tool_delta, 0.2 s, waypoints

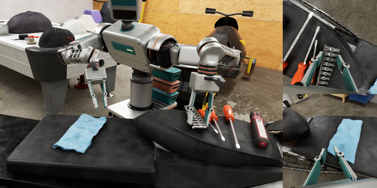R -170 491 1020, 26 70 -66, -93 0 -38, 30. L 239 443 818, -6 98 -17, -99 -9 -14, 53. Camera 1340, 2 39 92, 100 -4 0

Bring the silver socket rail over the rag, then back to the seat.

R502499496500500499503 L474540438491497523460
